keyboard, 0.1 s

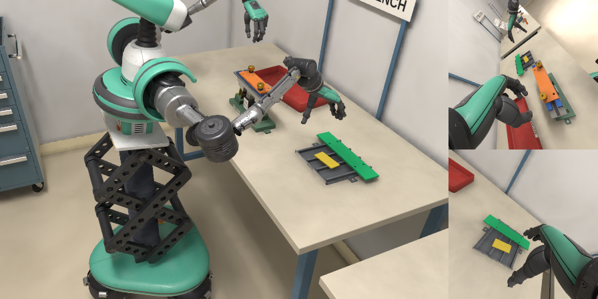R 322 680 1137, 1 100 0, 92 -1 40, 96, tips 15 -12 123, 21 106 124, 4 106 125, -13 107 122, -28 104 102. L 129 602 1614, 1 100 0, -54 0 84, 35, tips 15 -22 124, 24 -71 125, 6 -72 125, -10 -40 66, -21 -39 59. Base. Camera 1750, 1 58 81, 100 -2 0

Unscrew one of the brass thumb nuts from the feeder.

L> f3 s4 e4
